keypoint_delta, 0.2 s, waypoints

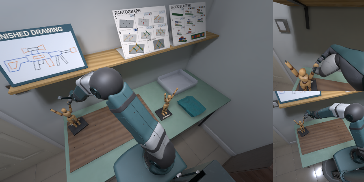R -487 593 448, -60 78 -18, -29 0 96, 4, tips 15 32 124, 16 57 126, 7 45 62. Base. Head -28 47. Camera 947, 0 73 68, 100 0 0

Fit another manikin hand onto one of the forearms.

R500501500502499493498500507t500493500i500509499m500500501 B500500500
